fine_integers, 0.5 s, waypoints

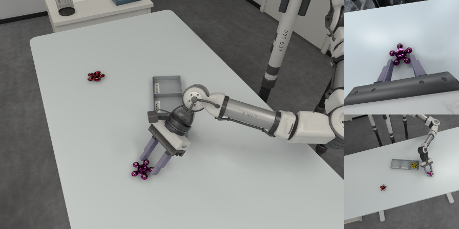R 753 -431 21, 56 -38 -74, -55 -83 1, 46. Camera 1166 -219 680, -66 -24 -71, -34 94 0
75306,-43136,2058,26296,-7914,10112,4584

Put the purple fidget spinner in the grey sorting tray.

69186,-44181,7153,25601,-9232,9807,3630
